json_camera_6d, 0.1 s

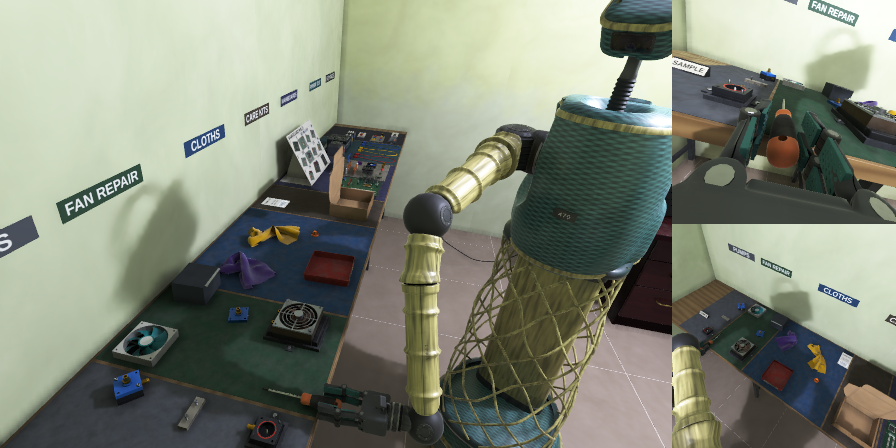R -19 435 935, -97 -12 20, 24 -45 86, 42. Base. Camera 858, 6 -87 -48
{"arm": {"position": [-0.019, 0.435, 0.935], "rotation": [0.009, -0.885, -0.466, 0.235, -0.451, 0.861], "gripper": 0.042}, "base": [0.000, 0.000, 0.000]}

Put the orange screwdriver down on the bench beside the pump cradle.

{"arm": {"position": [-0.020, 0.435, 0.936], "rotation": [0.009, -0.884, -0.467, 0.236, -0.452, 0.860], "gripper": 0.053}, "base": [0.000, 0.000, 0.000]}
